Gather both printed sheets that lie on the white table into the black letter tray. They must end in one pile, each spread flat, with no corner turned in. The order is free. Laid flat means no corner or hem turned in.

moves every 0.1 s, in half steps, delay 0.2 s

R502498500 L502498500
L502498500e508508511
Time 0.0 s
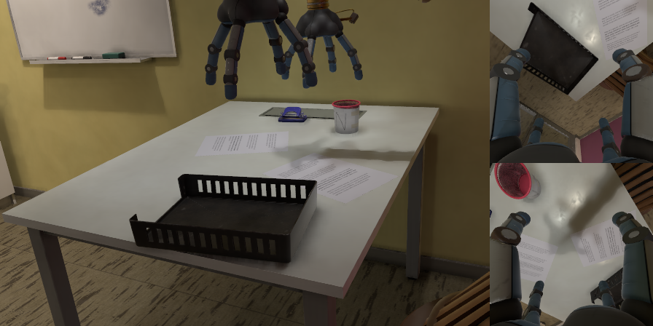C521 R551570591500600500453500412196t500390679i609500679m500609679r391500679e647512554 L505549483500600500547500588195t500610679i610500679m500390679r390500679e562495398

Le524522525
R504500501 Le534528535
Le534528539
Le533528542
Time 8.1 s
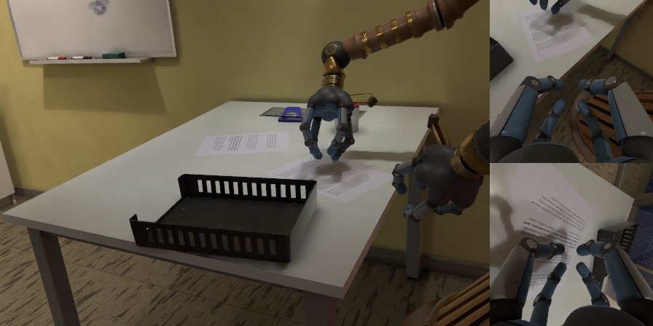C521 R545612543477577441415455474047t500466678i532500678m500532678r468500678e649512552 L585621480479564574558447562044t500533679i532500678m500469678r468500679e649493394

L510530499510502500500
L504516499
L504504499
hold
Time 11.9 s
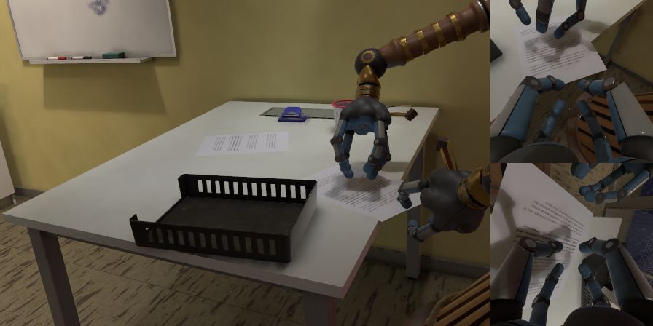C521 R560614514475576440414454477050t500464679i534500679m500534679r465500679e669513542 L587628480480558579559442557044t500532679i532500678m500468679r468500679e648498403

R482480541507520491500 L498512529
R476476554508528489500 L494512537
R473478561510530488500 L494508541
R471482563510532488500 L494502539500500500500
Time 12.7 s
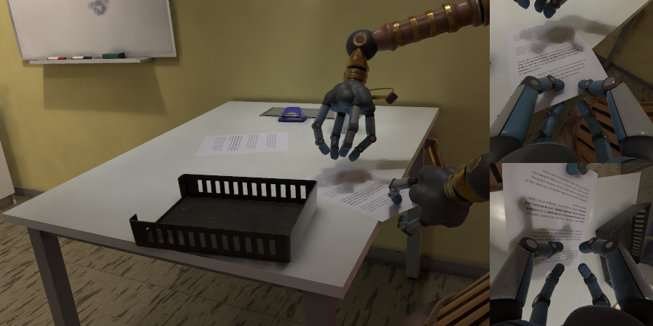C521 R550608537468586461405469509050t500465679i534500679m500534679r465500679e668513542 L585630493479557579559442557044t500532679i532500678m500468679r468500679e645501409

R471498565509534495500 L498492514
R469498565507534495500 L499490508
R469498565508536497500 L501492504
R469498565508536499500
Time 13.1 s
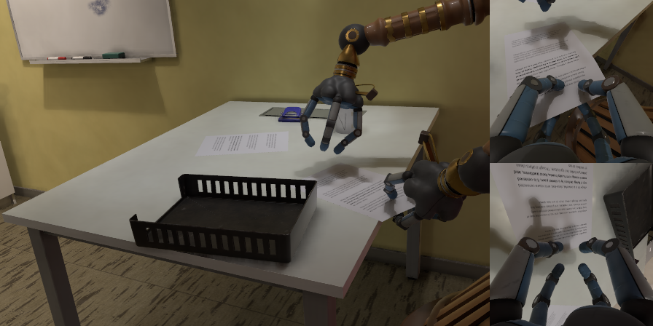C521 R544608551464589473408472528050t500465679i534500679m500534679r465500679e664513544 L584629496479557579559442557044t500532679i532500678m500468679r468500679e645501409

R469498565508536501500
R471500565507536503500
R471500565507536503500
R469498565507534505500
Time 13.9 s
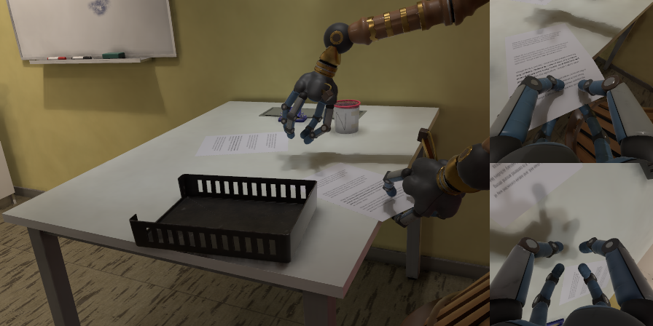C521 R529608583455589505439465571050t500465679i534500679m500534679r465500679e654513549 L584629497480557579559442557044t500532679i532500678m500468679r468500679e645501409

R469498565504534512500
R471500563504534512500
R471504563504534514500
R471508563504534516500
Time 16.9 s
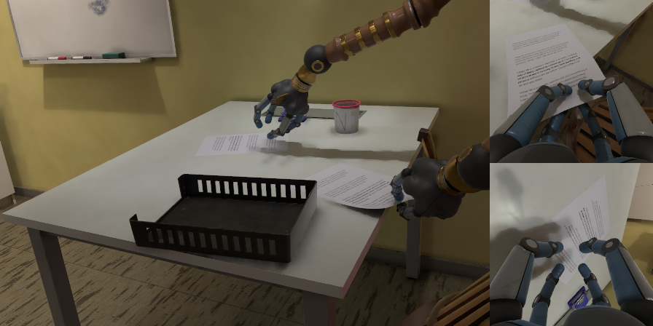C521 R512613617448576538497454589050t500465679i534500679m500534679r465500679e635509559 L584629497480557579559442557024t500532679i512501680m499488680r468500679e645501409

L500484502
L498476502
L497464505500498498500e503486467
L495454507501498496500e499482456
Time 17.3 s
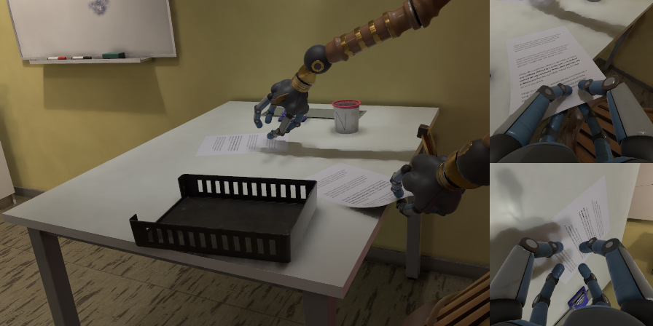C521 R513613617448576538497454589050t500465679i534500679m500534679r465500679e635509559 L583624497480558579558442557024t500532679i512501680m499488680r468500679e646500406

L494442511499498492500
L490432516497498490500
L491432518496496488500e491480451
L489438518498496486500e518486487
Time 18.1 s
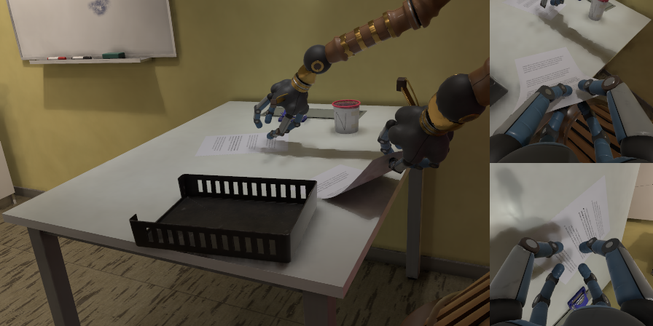C521 R513613617448576538497454589050t500465679i534500679m500534679r465500679e635509559 L578597504487565575543436563024t500532679i512501680m499488680r468500679e649493393

L473404532492492475500e516508536
L475402532495494479500
L478402532493496483500
R502498500 L482400527494496487500
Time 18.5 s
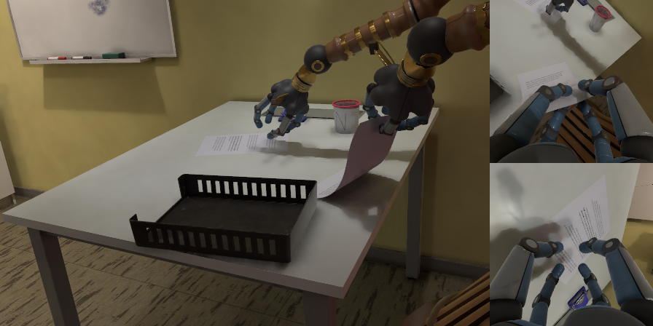C521 R512613617448576538497454589050t500465679i534500679m500534679r465500679e635509559 L573579510494570571530434569024t500532679i512501680m499488680r468500679e654494400

L483398523495496491500
L484398517495496493500e488512516
L485400510497494494500e488510512
L480410503500492498500
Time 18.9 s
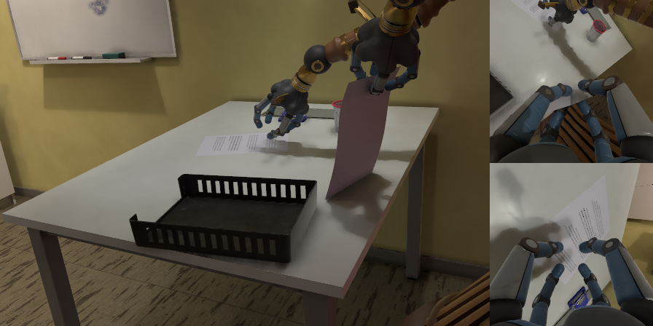C521 R513613617448576538497454589050t500465679i534500679m500534679r465500679e635509559 L569557514497574567522435573024t500532679i512501680m499488680r468500679e654496405

L469422499500492500500
L453442495498490500500e484522541
L432464490498490498500
L417482486500490498500
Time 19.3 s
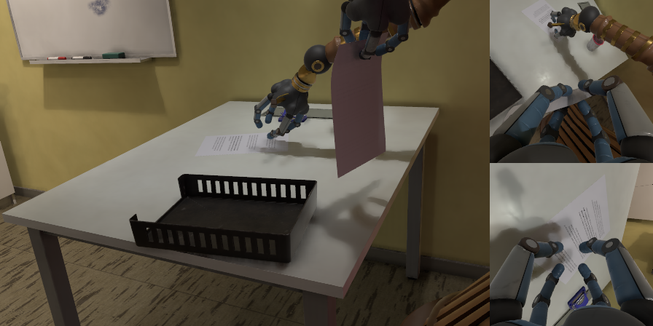C521 R513613617448576538498454589050t500465679i534500679m500534679r465500679e635509559 L561541514492575565516436576024t500532679i512501680m499488680r468500679e652498410

L407492486500488500500
L402500482500488500500
L402500482500488500500
L402500480498488502500
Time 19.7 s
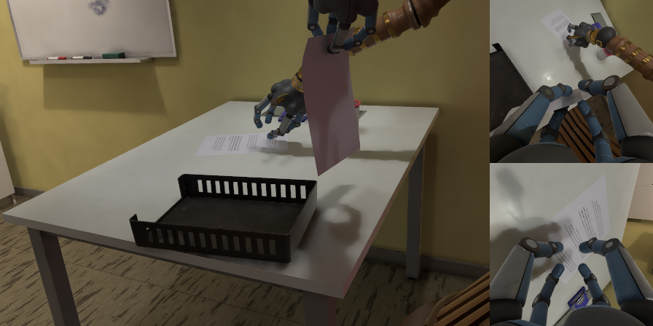C521 R512613617448577538497454589050t500465679i534500679m500534679r465500679e635509559 L538539510487576564508436577024t500532679i512501680m499488680r468500679e641505419

L402500480498488502500
L402500482500488500500
L400500483500488502500
L400500483498486502500
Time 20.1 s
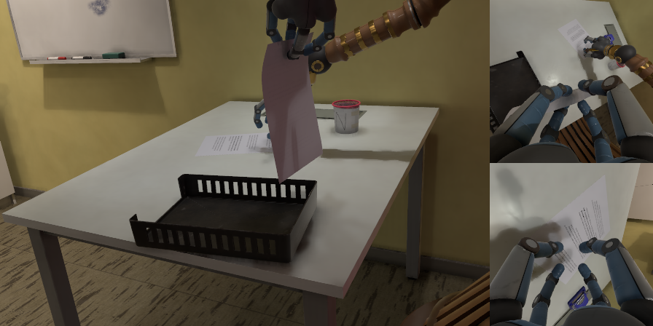C521 R513613617448577538497454589050t500465679i534500679m500534679r465500679e635509559 L516539507482576563501436577024t500532679i512501680m499488680r468500679e626511428

L402500482498486502500
L402498480500488502500
L402498482500488502500
L400500483500486502500
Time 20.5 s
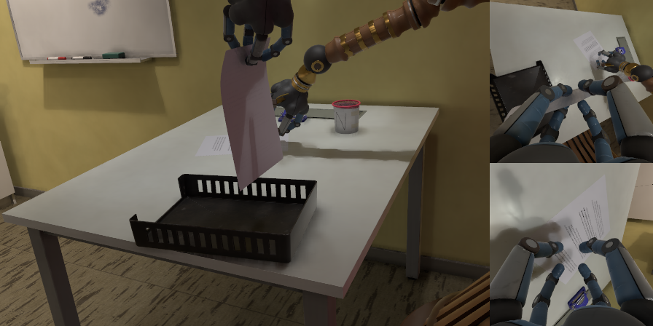C521 R512613617448577538497454589050t500465679i534500679m500534679r465500679e635509559 L496540503477576561496436577024t500532679i512501680m499488680r468500679e611513436

L402500482500488502500
L402500482500488502500
L402498480500486502500
L412498483500488502500
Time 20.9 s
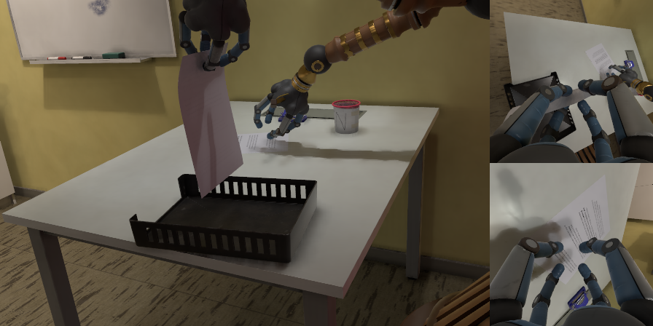C521 R512613617448577538497454589050t500465679i534500679m500534679r465500679e636509559 L474540500471575560489436576024t500532679i512501680m499488680r468500679e594513443

L425498487500490502500
L446500490500492502500
L467498493500494502500
L485498496
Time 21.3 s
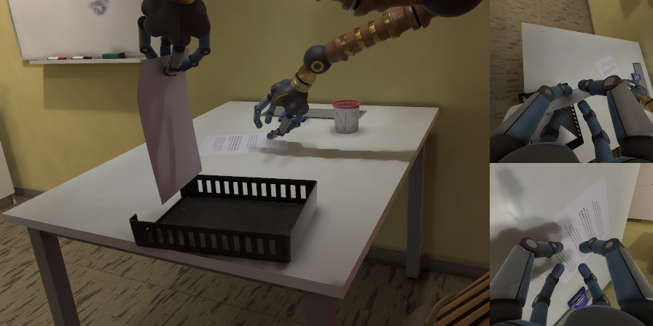C521 R512613617448577538497454589050t500465679i534500679m500534679r465500679e636509559 L456540497467574558484435574024t500532679i512501680m499488680r468500679e581510447

hold
hold
hold
L502498500
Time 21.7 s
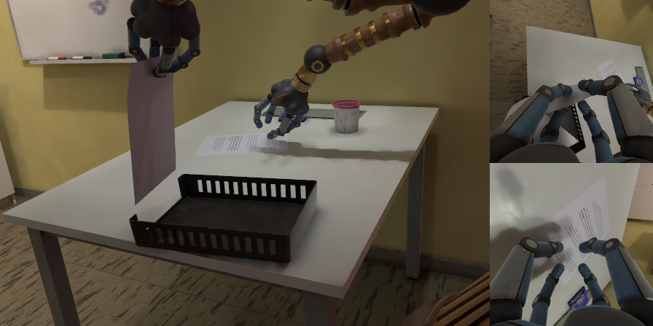C521 R513613617448576538497454589050t500465679i534500679m500534679r465500679e636509559 L454540496466574558483435574024t500532679i512501680m499488680r468500679e580510447

L502498500
L504498499
hold
L504496499
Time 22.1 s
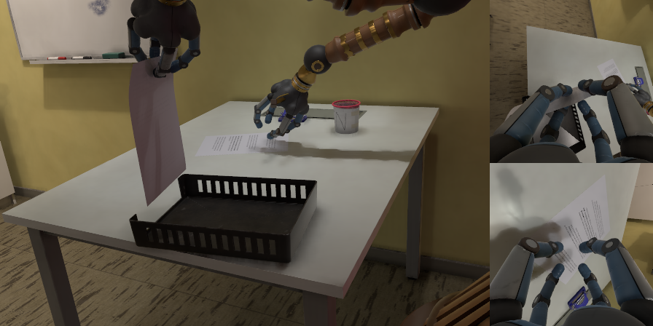C521 R512613617448576538497454589050t500465679i534500679m500534679r465500679e636509559 L454540496466574557483435574024t500532679i512501680m499488680r468500679e580510447

hold
hold
hold
hold
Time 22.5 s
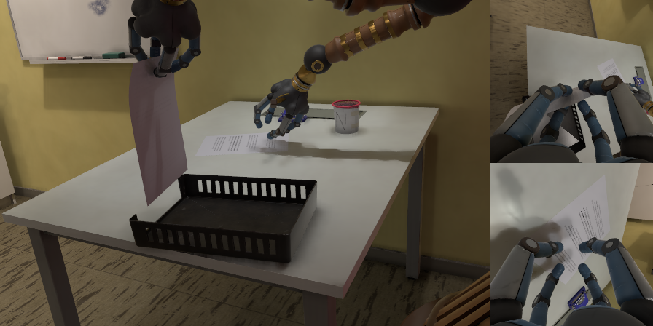C521 R512613617448576538497454589050t500465679i534500679m500534679r465500679e636509559 L454540496466574558483435574024t500532679i512501680m499488680r468500679e580510447

hold
hold
hold
hold
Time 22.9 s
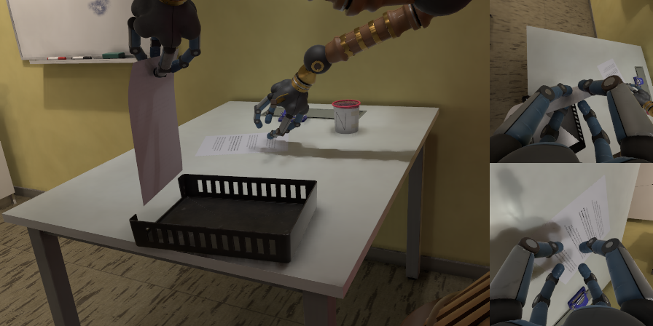C521 R512613617448576538497454589050t500465679i534500679m500534679r465500679e636509559 L454540496466574558483435574024t500532679i512501680m499488680r468500679e580510447

hold
hold
hold
hold
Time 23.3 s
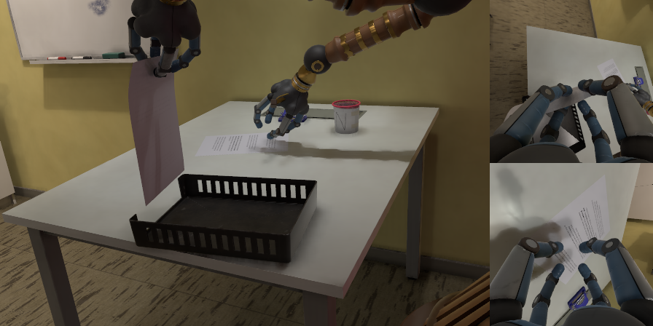C521 R512613617448576538497454589050t500465679i534500679m500534679r465500679e636509559 L454540496466574558483435574024t500532679i512501680m499488680r468500679e580510447

hold
L502500500
L502512500
L502528502
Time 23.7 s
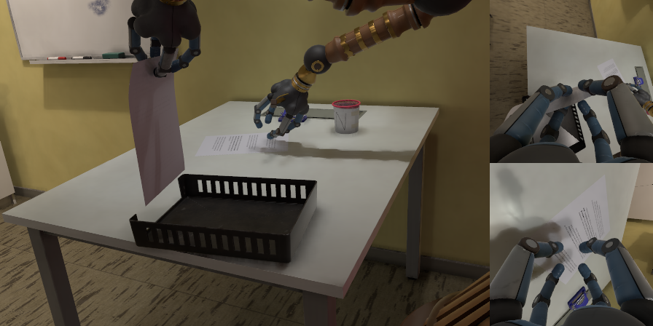C521 R512613617448576538497454589050t500465679i534500679m500534679r465500679e636509559 L454540496466574558483435574024t500532679i512501680m499488680r468500679e580510447

L504546501
L506556499
L519560493
L534560487
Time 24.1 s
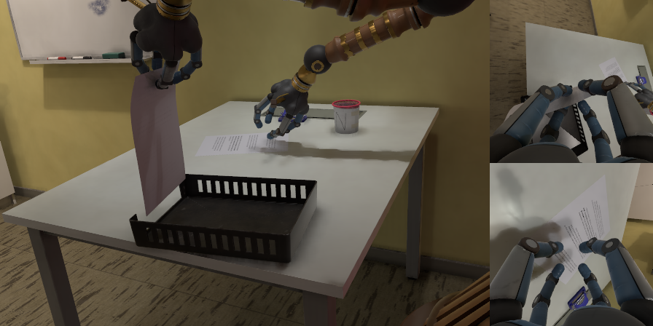C521 R512613617448576538497454589050t500465679i534500679m500534679r465500679e636509559 L454550496466574558483435574024t500532679i512501680m499488680r468500679e582510447

L550558482
L561556479498500498500
L567556478497498496500
L571556477499500494500
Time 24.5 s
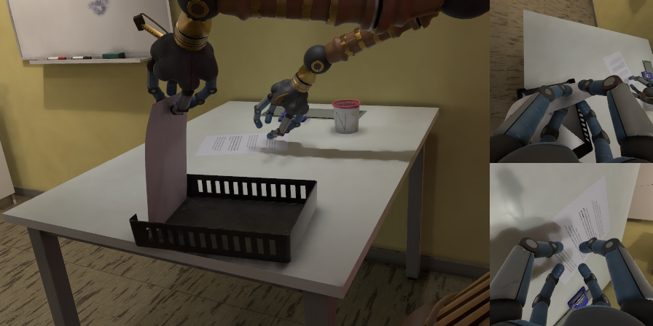C521 R512613617448576538497454589050t500465679i534500679m500534679r465500679e636509559 L464563493466575557483436575024t500532679i512501680m499488680r468500679e592512443

L573556475499500492500
L573556473497500490500
L571556475497500490500
L565558478497500490500
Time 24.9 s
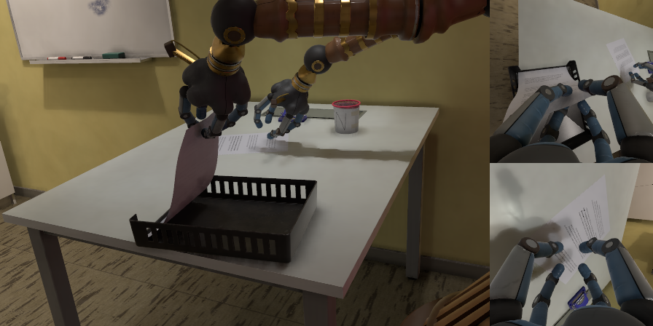C521 R512613617448576538497454589050t500465679i534500679m500534679r465500679e636509559 L480576487470578556479438575024t500532679i512501680m499488680r468500679e604513438

L561558479497500490500
L558558479497500490500
L552558482497500492500
L550558484497500492500
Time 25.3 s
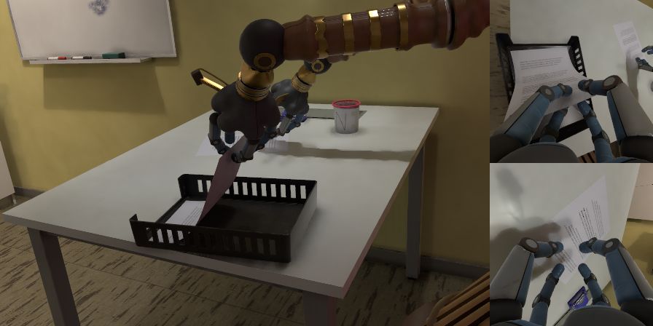C521 R512613617448576538497454589050t500465679i534500679m500534679r465500679e635509559 L493589482476581554475441577024t500532679i512501680m499488680r468500679e612513435

L542550486497500494500
L536546486
L531542489
L527538492
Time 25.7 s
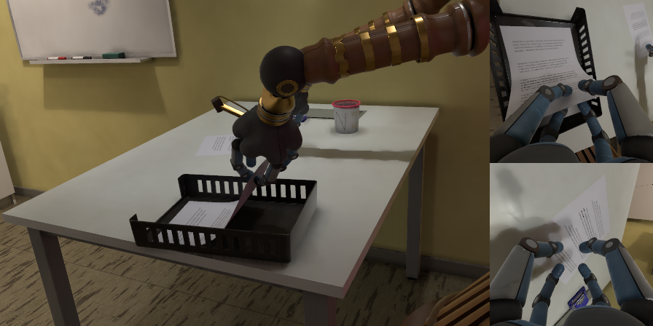C521 R512613617448576538497454589050t500465679i534500679m500534679r465500679e635509559 L503602479479583552472444578024t500532679i512501680m499488680r468500679e617512434

L521528493
L515518494
L508508497
L504502499
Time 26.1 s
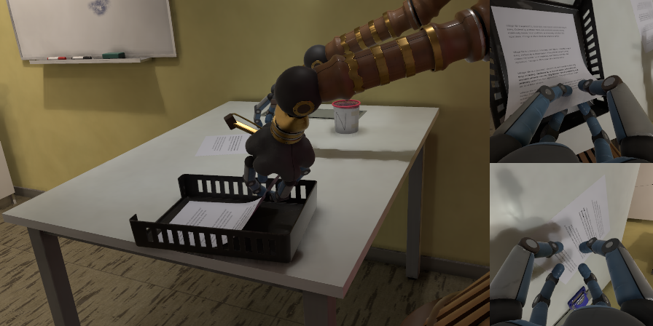C521 R512613617448576538497454589050t500465679i534500679m500534679r465500679e635509559 L507607477479583552472444578024t500532679i512501680m499488680r468500679e619512433

hold
hold
L500498498500502498500
L497498494500504498500
L495498495500506500500
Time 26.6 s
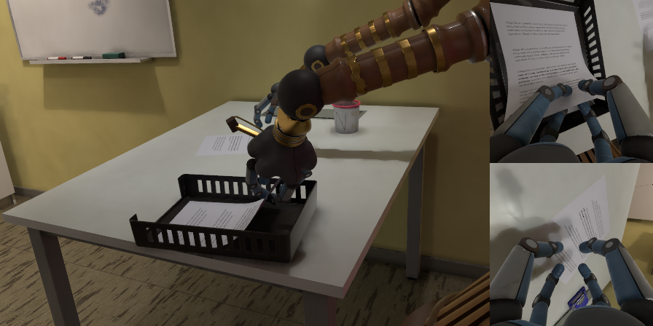C521 R512613617448576538497454589050t500465679i534500679m500534679r465500679e635509559 L507608477480583552473444578024t500532679i512501680m499488680r468500679e618512433

L497498494
hold
hold
hold
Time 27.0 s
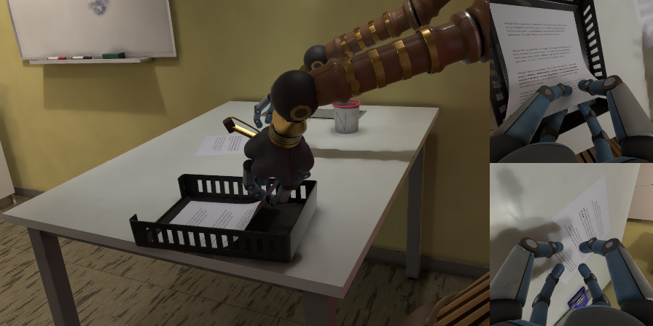C521 R512613617448576538497454589050t500465679i534500679m500534679r465500679e635509559 L506608476481583553475444579024t500532679i512501680m499488680r468500679e617512434

R502516498 L502496500t500495500i510499499m502490499r506500500
R499534494 L504494499t500501500i525498498m502475497r500500501
R499540494 L508488497i525499498m501475497r499500500
R499538496500498500500 L510484497t500503500i514500500m500486500
R502534500 L514476496i503500501m500497502
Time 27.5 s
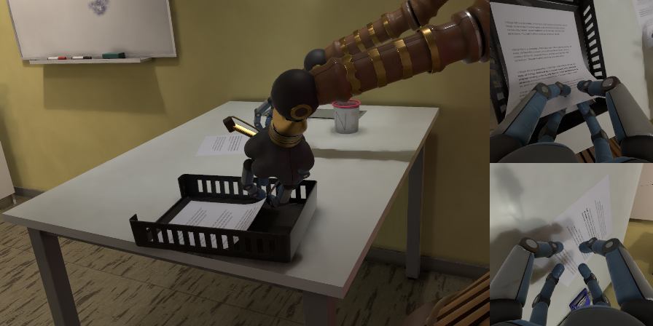C521 R512618616448576538497454589050t500465679i534500679m500534679r465500679e631508560 L506607476481583553474444579036t500530679i525500678m500475678r470500679e618512433

R506530499 L519468495
R518526497498498498500 L521458495500502502500i498500501
R532522495500494498500t500490504r494495502 L522450497e532494481
R555520488500486498500t500487506r492494504 L530446497502502502500
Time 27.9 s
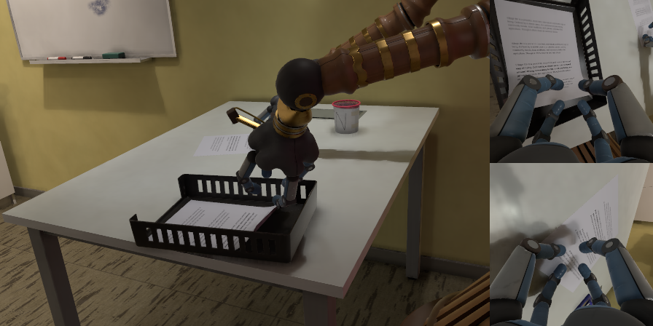C521 R511623615447576537497454589041t500474675i534500679m500534679r471505676e627506562 L509601474481583553475444579046t500533679i533500678m500467679r468500679e623511432

R576518478499480496500t500484507r490494504 L540448498503504504500
R583518473500478498500t500482508r488493505 L546464497503508506500
R579518474500476498500t500480508r487492505 L551482500503510508500
R575520473500476498500t500479508r486491505 L551494502503510508500
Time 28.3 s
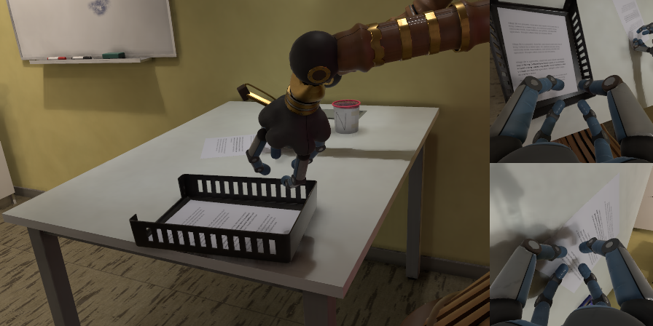C521 R520623612443576531486454588040t500474675i534500679m500534679r472504676e642511558 L516590474480582554478443579046t500533679i533500679m500467679r468500679e632509427

R570522471498476498500t500478508r486491505 L555502504503510508500
R570522471497476496500t500477508r485491505 L559506505505512509500
R570524469499474496500t500476508r484490505 L566508506505514509500
R576524464500470498500t500475508r483491505 L578506506504516512500
